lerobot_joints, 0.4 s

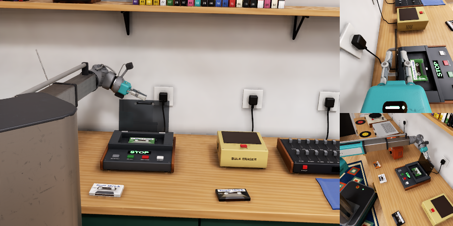R joints 54 175 178 -65 -82 -93, 411 -802 204, -65 -64 -41, -70 71 -1, 17. Torso joints 582. Camera -867 256 663, 69 -65 -30, -68 -73 2
{"j1.pos": 54.2, "j2.pos": 174.9, "j3.pos": 178.5, "j4.pos": -65.4, "j5.pos": -81.7, "j6.pos": -93.4, "grip.pos": 25, "t1.pos": 581.6}

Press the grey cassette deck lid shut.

{"j1.pos": 54.1, "j2.pos": 187.9, "j3.pos": 191.5, "j4.pos": -64.4, "j5.pos": -81.7, "j6.pos": -93.8, "grip.pos": 25, "t1.pos": 581.6}
